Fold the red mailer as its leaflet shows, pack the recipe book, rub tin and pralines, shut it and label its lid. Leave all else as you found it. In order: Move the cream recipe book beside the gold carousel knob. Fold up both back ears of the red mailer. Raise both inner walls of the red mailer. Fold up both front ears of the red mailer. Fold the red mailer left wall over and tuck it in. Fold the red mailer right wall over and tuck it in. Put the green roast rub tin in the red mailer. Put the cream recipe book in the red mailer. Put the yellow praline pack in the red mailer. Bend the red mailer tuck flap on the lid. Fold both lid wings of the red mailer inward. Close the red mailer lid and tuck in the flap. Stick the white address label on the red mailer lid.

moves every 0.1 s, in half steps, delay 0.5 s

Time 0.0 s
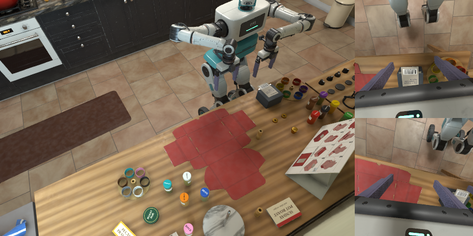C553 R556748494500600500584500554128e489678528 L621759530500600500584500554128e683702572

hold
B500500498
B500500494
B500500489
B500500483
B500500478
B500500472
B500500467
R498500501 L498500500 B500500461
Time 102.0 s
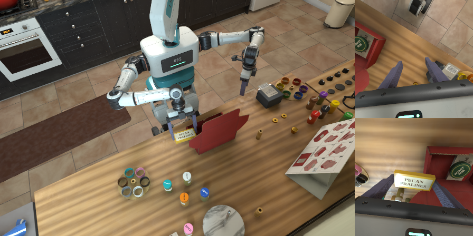C553 R496764417512593464594501534118e411708438 L582751484502600500542500591072e606705552

R572502533
R552502524
R530500514
R511500505
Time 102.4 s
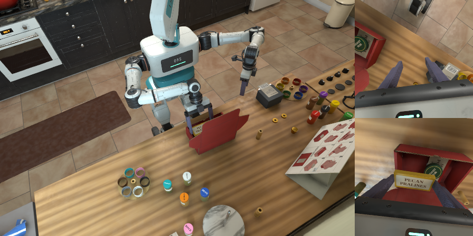C553 R520766429515593466591501542118e433707438 L582751484502600500542500591072e606705552

hold
hold
hold
hold
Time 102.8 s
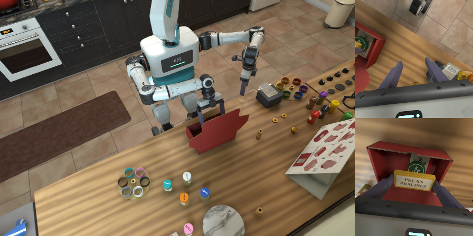C553 R535767436515593466591501542118e450707443 L582751484502600500542500591072e606705552

R505538489 L503496455501480504464
R509576482 L505490408499462510500
R506582485 L506492390501456513500
R501560494500500500509 L505490394501456513500
R500532500 L505488394498454510500
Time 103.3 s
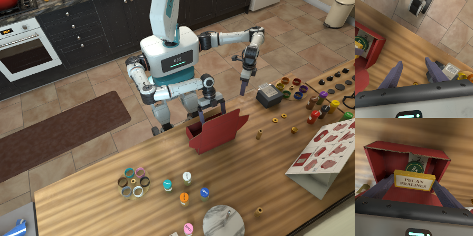C553 R536767436516593466591500542118e452707443 L582751484502600500542500591072e606705552

R500506500 L506490394498454510500
R497472505 L507492401499454510500
R496444509 L506492411499454510500
R495434511 L503492433498456510500
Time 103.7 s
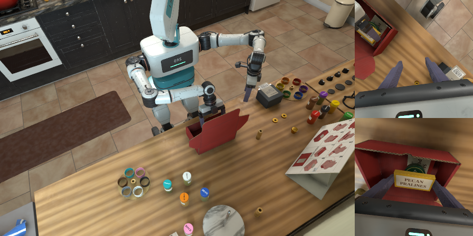C553 R537779433516593466591500542118e452714443 L583750468495600501520500598072e602703539

R493434513504506499500 L504494453498458508500
R480440513520530493500 L505498474499474504500
R468446510536554487500
R456454503543564486500 L499500496498498500500
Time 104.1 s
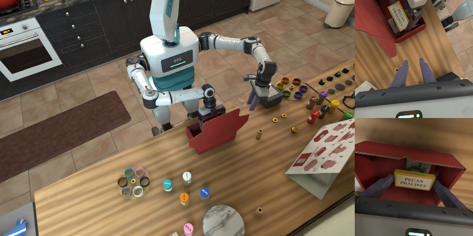C553 R537781434516593466591500542127e452714443 L584747446486599498485500599036e591701519

R449460497543568484500
R445468488543568484500
R443476481545566485460
R442482477545566485460
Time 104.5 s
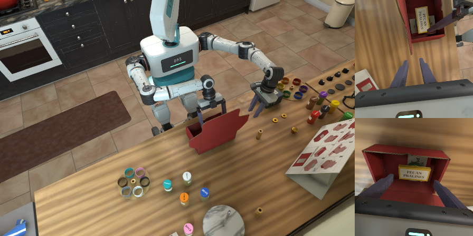C553 R534766437515594470594495533127e450708443 L585746435481598494458498591036e582700510

R441484472545566485460
R441486471543566486500
R443488471543566486460
R443488473546566489460
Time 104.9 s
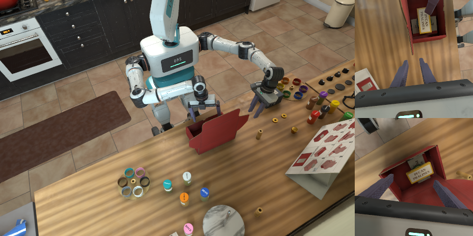C553 R523757436518598494596481479127e438709439 L585746435481598493458499591036e583701510

R441488471549564494460e425516510
R441488471554560499460e439508511
R441488471559556505460
R444486469560554507463
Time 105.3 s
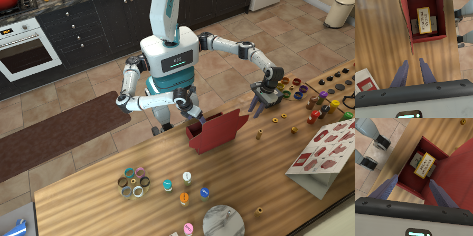C553 R510753430533593515569487429089e419715436 L585746435481598493458499591036e583701511

R446482468558554507500
R454476463558556507500
R463470458558556507500
R478462455558556507500
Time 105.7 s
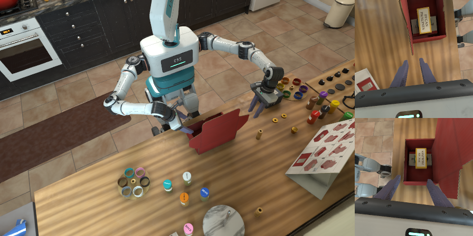C553 R497751424548583528527517405073e402719438 L585746435481598493458499591036e583700511

R491458454558554507500
R506454454558554507500
R515454456562550508500
R524456461567538511500
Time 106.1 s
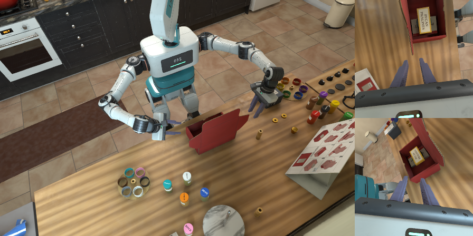C553 R486746416560569541486559420036e395721441 L585746435481598493458499591036e583701511

R530460464571526514500
R536464474565518513500 L502500500
R537470483559514511500
R540476488557516511500
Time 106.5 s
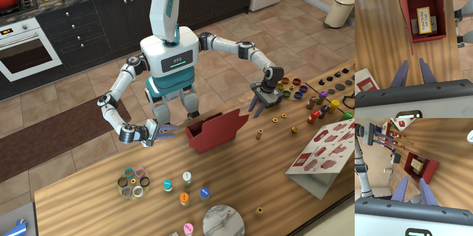C553 R483737406574553540458584466036e395720441 L585746435481598493458499591036e583701511

R551480494565518513500
R558484500573520513500
R558488507575520513500
R546494508575520513500
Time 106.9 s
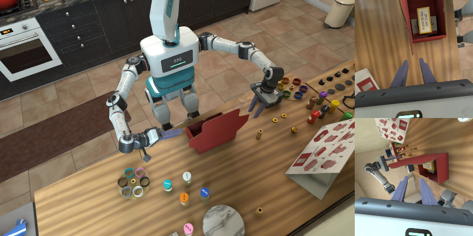C553 R489728398580538546448583522036e411716437 L585746435481598493458499591036e583701511

R535496507577522514500
R527496507573520513500
R512498503546512508500
R502500500
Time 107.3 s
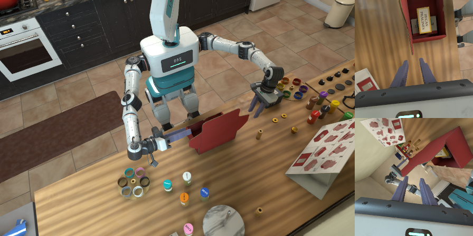C553 R500723398584521551447556564036e428716436 L585746435481598493458499591036e583700511

hold
hold
R524500510500500500488
R548500521
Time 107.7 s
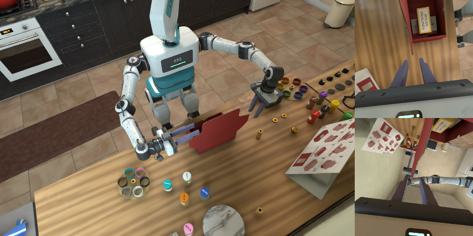C553 R509722399590502544456505590036e415727437 L585746435481598493458499591036e583700511

R554502524
R541502519
R526500513
R515500508500502500476
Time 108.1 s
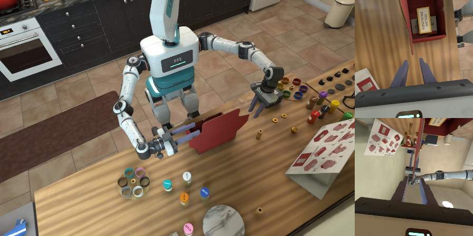C553 R509722399591500542458498591036e414728437 L585746435481598493458499591036e583700511

hold
hold
hold
hold
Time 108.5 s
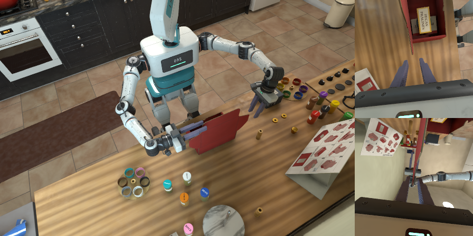C553 R519722404590500543457498590024e416730437 L585746435481598493458499591036e583700511

hold
R500500500496500499500
R500502498483500494500
R500504498469500486500
R500510498452500477500
R501518496437500471500
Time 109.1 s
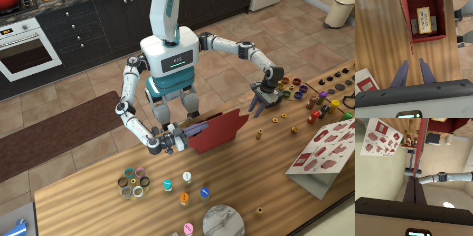C553 R521722405591500542458498591001e416730437 L585746435481598493458499591036e583700511

R501528494426500467500
R502540492419502463500
R501550494415502462500
R501558496411500461500
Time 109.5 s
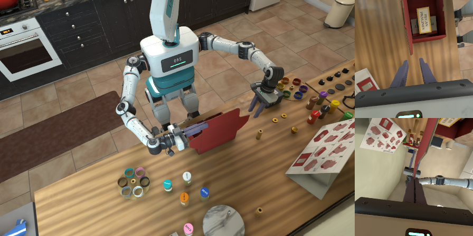C553 R521722405591500542458517589001e417731437 L585746435481598493458499591036e583700511

R501564496409500460500
R500566498407502460500
R500564500409502460500
R500560500416502464500
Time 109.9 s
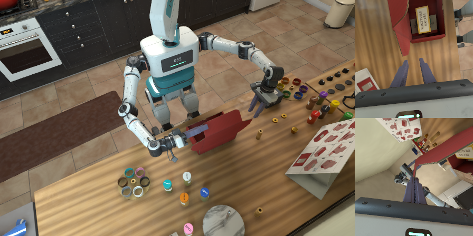C553 R522727404591499542471572563001e419734438 L585746435481598492458499591036e583700511

R500550500433502472500
R500540500451502481500
R500530498475502492500
R500518498501502502500
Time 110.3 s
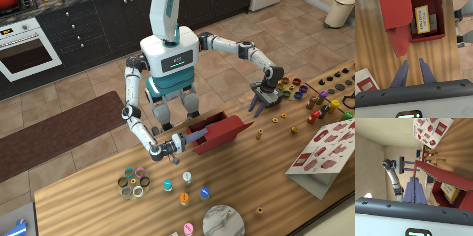C553 R522737404591499542502600499001e421741439 L585746435481598492458499591036e583700511

R497498503542502521500
R496478509577500538520
R491464518590500544500
R487458526586500543534
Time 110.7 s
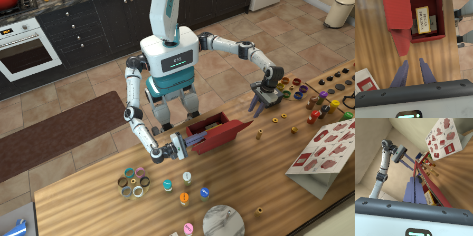C553 R521743404591499542523586454001e423745441 L585746435481598492458499591036e583700511

R486460530575498536500e451478498
R483466525563498529500
R477472511545500520500
R469484494522500512500
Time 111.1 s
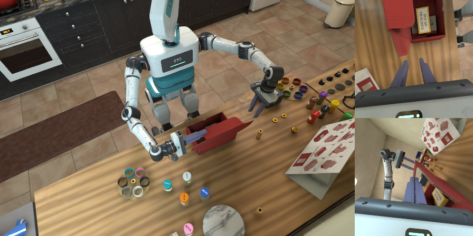C553 R521738406591499542507599487001e420744441 L585746435481598493458499591036e583701511

R463494482482496506500
R460498477446494501500
R460498477430492499500
R458500477428490498500
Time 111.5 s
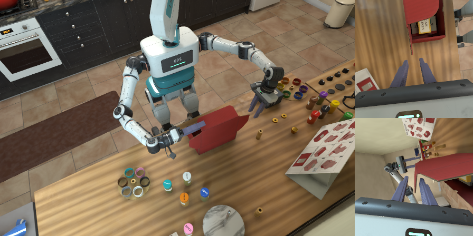C553 R518730411591500542483591538035e409741440 L585746435481598493458499591036e583701511

R459500475432482501500
R459500475433476505500
R460502477434474508500
R458504477434474508500
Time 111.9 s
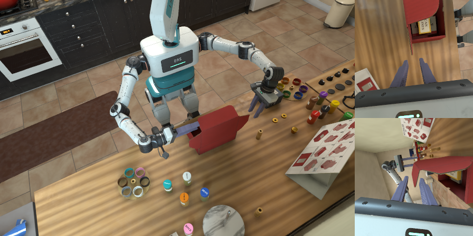C553 R509729407590512543479596518035e406736439 L585746435481598493458499591036e583700511

R461508476434474508500
R465514475435472510500
R475526475441464514500
R485536478447456520500
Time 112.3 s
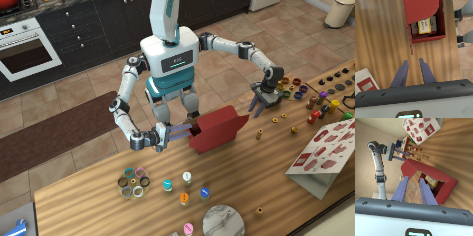C553 R500729402583536543479591464035e409726437 L585746435481598493458499591036e583700511

R496542483452454525500
R503544488454452527500
R508542492456450528500
R512538495456452528500
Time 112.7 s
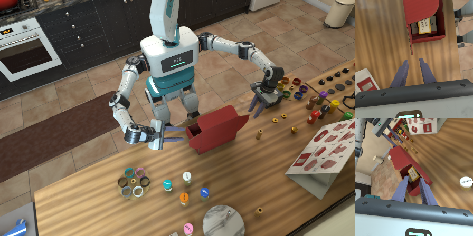C553 R491731396571561535486561422035e412716437 L585746435481598493458499591036e583701511

R509530496454452527500
R507520496457454524500
R505510497474472514500
hold
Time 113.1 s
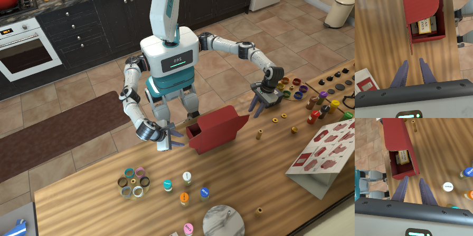C553 R491740393545584530511528405035e428706437 L585746435481598493458499591036e583701511

R498502500500500500500
R500500502
hold
R502500500500500500490 L498502500500500500490
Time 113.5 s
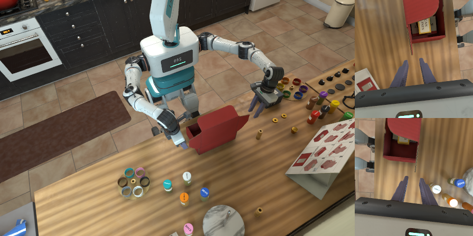C553 R493746392520597512541502409035e433704438 L585746435481598493458499591036e583700511

R508506502498500500500 L495506497498500500500
R515514506496500499500 L489512493496502501500
R522522512 L480522489
R526526513 L474526487
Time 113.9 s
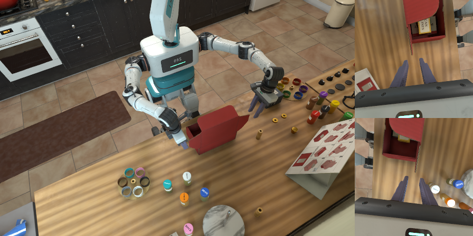C553 R493746392519598510542501409035e432704438 L585746435481598493458499591036e583701511

R520522509 L478522490
R513512505500500500474 L487512493498500500474
R507504504 L492506498
L498502500
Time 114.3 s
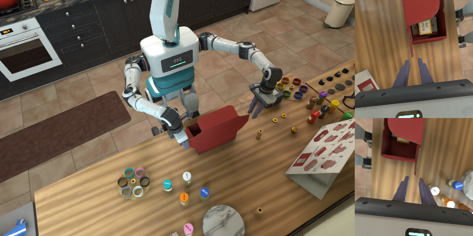C553 R495748393519598509542500409025e432705438 L583748434481598491458500591026e584701511

hold
hold
hold
R501502502500504500500 L498502501500496500500
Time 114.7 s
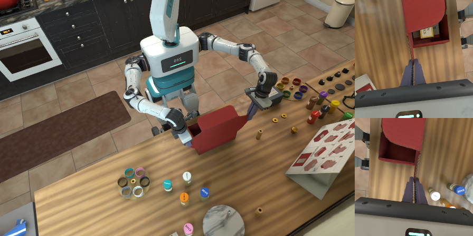C553 R499752395519598508542500409002e433707438 L579752432481598490459501591002e584704511

R499502510500518498500 L494502509500482500500
R496502522500536498500 L488502515500464500500e532496537
R495502536500558498500 L477502525498442500500e544494555
R498502547499578498500 L467504533498422501500e544494561
R505504555497588495500 L457504532496414501500
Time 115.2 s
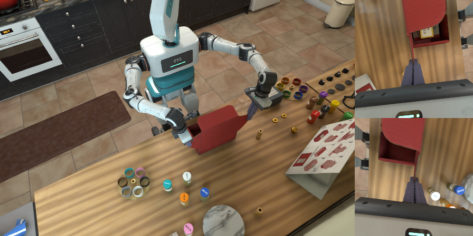C553 R499752395519598508542499409001e432707438 L579752432481598490458501591002e584704511

R512506559498590493500 L449506528494410500500
R519508556496590491500 L445508521489410501500
R523510554493588488500e504486501 L444510517487412503500
R527512548491582485500 L446512511483418502500
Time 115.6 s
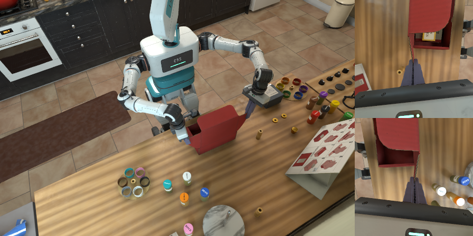C553 R498752399521598502516498401001e423709437 L577752436485598485435502576002e591703519

R528516544486576482500 L450516508477426502500
R524522537481562479500 L459522506471438501500
R511526530475540477500 L470526511466460495500
R500530525470520480500 L480530513465480491500
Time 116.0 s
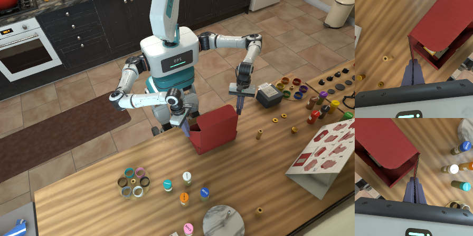C553 R499753411522596483450496414001e414709437 L567753442499596472402505518002e597701529

R495532521469508484500 L488532515466492487500
R494532515469502486500 L494534517469498486500
R493532511468500488500 L496532515469500484500
R492528508470498488500 L497530512473502485500e497528487
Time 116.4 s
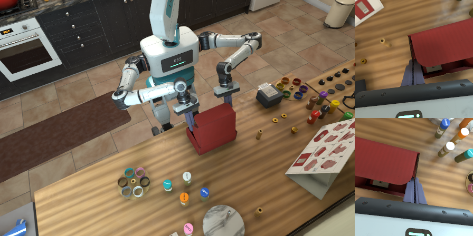C553 R505757421519590460411499454001e418708437 L556757444518590459407501462002e595698527

R494524507475498492500 L498526508477502486500e498524485
R497518505481498495500 L500518506484502490514e497520489
L501510502
L500502500498500500500
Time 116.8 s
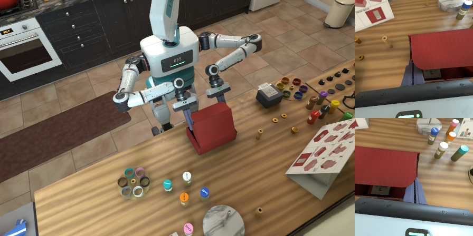C553 R504763425528573438408503462001e417713436 L553763448529573439411498455002e597702528

R500498498500500500500
L496496509
L485488535
R500500500 L492480547506506501500e510472527
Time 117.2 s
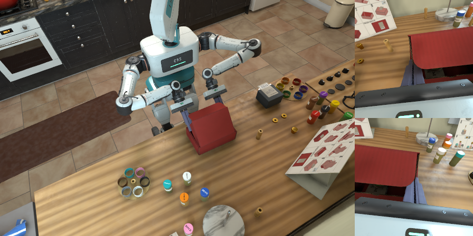C553 R503769427534557426409502460001e418719436 L552769450535557426410499457002e596708525

L531474533521520505500e541450606
L564470516535530509484
L569462495538534514500
L567454472538536514500
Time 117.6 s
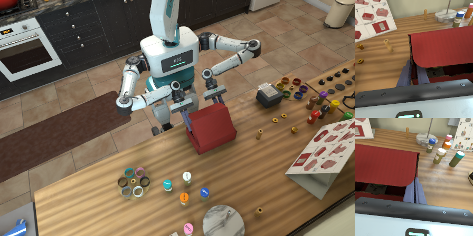C553 R503769427534557425409501459001e418719436 L552769451535557425410498457016e596709525

L545450452534538513500
L528456439534536513500
L517462434534534513500
L496472435532534512500
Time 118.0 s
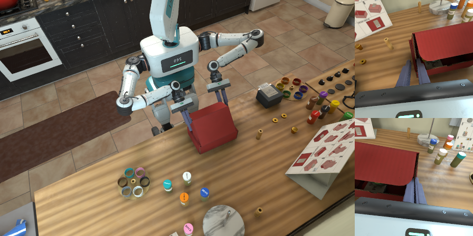C553 R504769428534557426409501459001e419719436 L556764458522568431405501470016e603701544

L472486439530532512500
L458496440530532510500
L437510447527528509500
L417522454521522507500
